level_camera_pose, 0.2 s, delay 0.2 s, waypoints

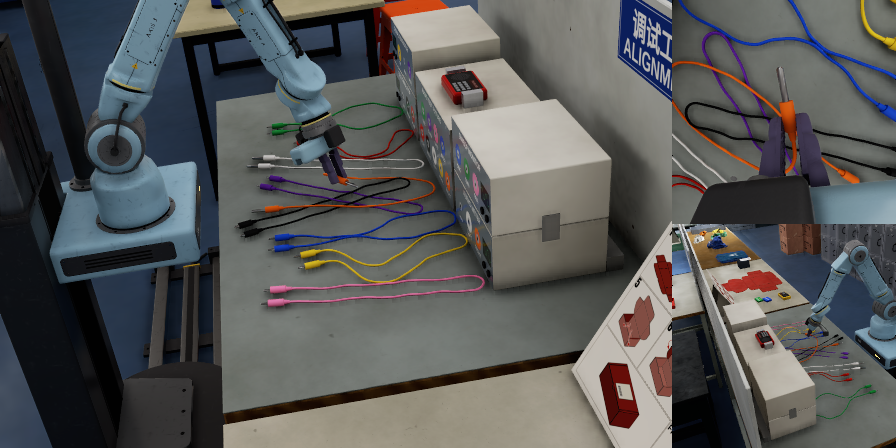R -86 798 1537, 29 92 -27, -69 0 -72, 11. Base. Camera 889, -6 51 86, 99 11 0
R479700634529592473431500428011 B500500500

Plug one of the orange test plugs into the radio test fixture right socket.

R490702632539592490475500403000
